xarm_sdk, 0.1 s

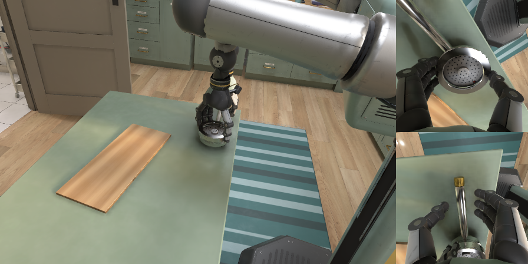R 469 -189 830, -1 0 -100, -98 -18 1, 50, tips 0 -35 145, 23 32 146, 0 32 146, -23 32 147. L 443 -36 854, 0 2 -100, -83 55 1, 99, tips 0 61 145, 23 -50 147, 0 -56 147, -23 -51 146. Base. Camera 243 717 1364, 27 -78 -56, -93 -36 6
right.set_servo_cartesian([469.1, -189.0, 830.1, 179.4, 0.3, -79.6])
right.set_gripper_position(336)
right.move_thumb(0.0, -35.3, 145.0)
right.move_index(23.0, 32.3, 146.5)
right.move_middle(0.0, 32.3, 146.5)
right.move_ring(-23.0, 32.3, 146.5)
left.set_servo_cartesian([442.8, -36.3, 853.8, 179.5, 0.7, -123.4])
left.set_gripper_position(668)
left.move_thumb(0.0, 61.1, 144.9)
left.move_index(23.0, -50.2, 146.6)
left.move_middle(0.0, -55.7, 146.7)
left.move_ring(-23.0, -51.2, 146.3)
base.move(0.0, 0.0, 0.0)

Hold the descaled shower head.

right.set_servo_cartesian([468.8, -188.0, 820.5, 179.7, 0.0, -79.6])
right.set_gripper_position(276)
right.move_thumb(0.0, -30.3, 145.0)
right.move_index(23.0, 27.3, 146.5)
right.move_middle(0.0, 27.3, 146.5)
right.move_ring(-23.0, 27.3, 146.5)
left.set_servo_cartesian([442.1, -36.2, 846.4, 179.5, 0.7, -123.5])
left.set_gripper_position(569)
left.move_thumb(0.0, 23.4, 143.0)
left.move_index(23.0, -28.9, 145.4)
left.move_middle(0.0, -36.0, 146.7)
left.move_ring(-23.0, -29.7, 145.3)
base.move(-0.3, 0.2, 0.0)
